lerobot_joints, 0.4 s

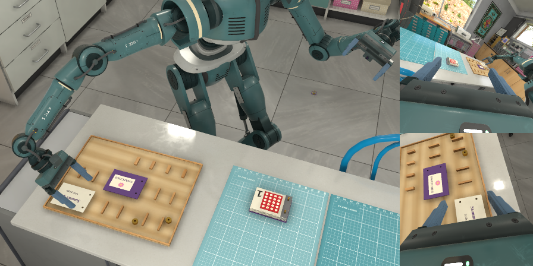R joints 47 93 -110 37 9 79 -125, 226 -718 64, 54 39 -74, 60 -80 1, 94. L joints 24 20 11 106 -80 88 -27, 464 168 287, 23 -97 -7, -92 -24 32, 110. Torso joints 340. Base. Camera 1038 -866 1136, -55 40 -74, 58 81 0
{"right_j1.pos": 46.5, "right_j2.pos": 92.6, "right_j3.pos": -110.0, "right_j4.pos": 36.7, "right_j5.pos": 8.5, "right_j6.pos": 79.2, "right_j7.pos": -125.4, "right_grip.pos": 86, "left_j1.pos": 24.4, "left_j2.pos": 20.1, "left_j3.pos": 11.1, "left_j4.pos": 106.4, "left_j5.pos": -79.6, "left_j6.pos": 87.5, "left_j7.pos": -27.2, "left_grip.pos": 100, "t1.pos": 339.9, "forward.pos": 0.0, "left.pos": 0.0, "turn_left.pos": 0.0}

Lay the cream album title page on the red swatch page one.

{"right_j1.pos": 42.1, "right_j2.pos": 88.0, "right_j3.pos": -114.2, "right_j4.pos": 32.5, "right_j5.pos": 17.5, "right_j6.pos": 79.7, "right_j7.pos": -128.8, "right_grip.pos": 77, "left_j1.pos": 24.4, "left_j2.pos": 20.1, "left_j3.pos": 11.2, "left_j4.pos": 106.4, "left_j5.pos": -79.6, "left_j6.pos": 87.5, "left_j7.pos": -27.2, "left_grip.pos": 100, "t1.pos": 339.9, "forward.pos": 0.0, "left.pos": 0.0, "turn_left.pos": 0.0}
